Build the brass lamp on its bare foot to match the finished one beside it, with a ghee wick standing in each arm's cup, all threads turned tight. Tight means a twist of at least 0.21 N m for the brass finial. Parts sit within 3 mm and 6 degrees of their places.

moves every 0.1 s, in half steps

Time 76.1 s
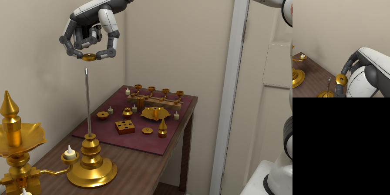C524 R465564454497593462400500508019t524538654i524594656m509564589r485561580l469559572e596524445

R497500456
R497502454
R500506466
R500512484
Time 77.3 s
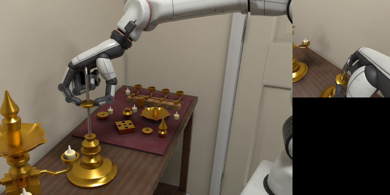C524 R464597445498592462400501508019t524538654i524594656m509564589r485561580l469559572e597524443

R501598502
R501588502
R503576501500502500500
R503552501
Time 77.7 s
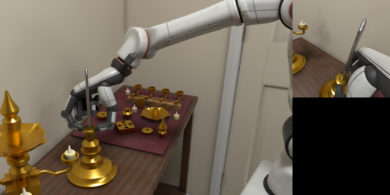C524 R464615445498592461400501508019t524538654i524593656m509564589r485561580l469559572e593525444

R503528501
R503510501
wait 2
R500498500t501505498i501495498
Rt500499500i500499500
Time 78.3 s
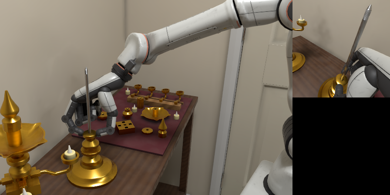C524 R464618445498592462400501508020t525537654i524593656m509564589r485561580l469559572e592525444

R503496501i500501500
R503496501t500499500i500502500
R503496501t500499500i500502500
R502492504t500497500i500503500
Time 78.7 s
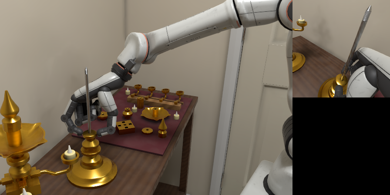C524 R464617445498592462400501508023t524535654i524596656m509564589r485561580l469559572e592525444

R503476514t499497500
R505456529t499498500i499502500m500499502r500499501l500499501
R504436537500502500500t499500500i499502500m500499508r501497504l501497504
R504432541500504500500m500497511r500498504l500498504
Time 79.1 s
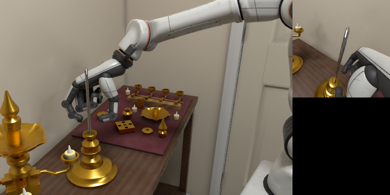C524 R464607451497592462400501510026t524533654i524599656m509563594r486559582l469557575e594524445

R505460568500506500500i500501500m500498511r500498509l501498508
R507498596500506500500m500500508l501500505
R507520610500506500500m500501505r500499504l501500503
R507522610500506500500r500500503l501500502
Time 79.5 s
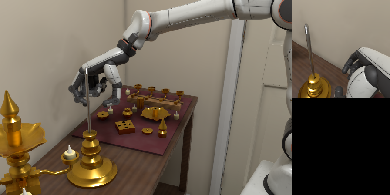C524 R465606471495592462401501514026t523534654i524599656m509562604r486558589l469557581e592525449

R510522611500506500500m500500502r500500503l500500502
R512522610500506500500l500500502
R518520609501506502500r500500503l500500502
R526520606503508501500
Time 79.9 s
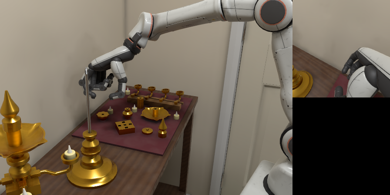C524 R468611495493592462402500519026t523534654i524599656m509562605r486558593l469556583e586529458

R535520602502508499500l501499501
R542522602502508499500l501499501
R547522599503506501500
R554520596503506501500
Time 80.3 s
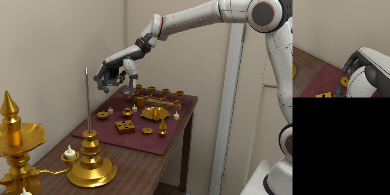C524 R477616518491592463403500524026t523534654i524599656m509562605r486558594l470555585e585532467

R563520591500508500500
R567520589500508500500
R566520585502506499500
R569522585502506499500
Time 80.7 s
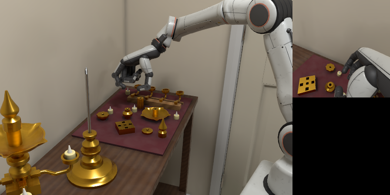C524 R491621537489592463404500529026t523534654i524599656m509562605r486558594l470555585e588534474

R568526579502506499500
R563534575502506499500
R543544550502506499500
R519546522
